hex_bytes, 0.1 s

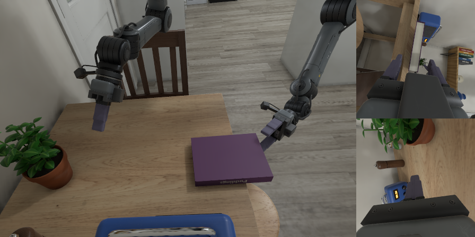R -251 381 383, -29 72 -63, -4 65 76, 0. L 237 530 423, -76 0 -65, 0 -100 0, 70. Camera 1285, -6 69 72, 100 8 0

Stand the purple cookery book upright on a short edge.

800800800800800800FFF7F780085A800800800416
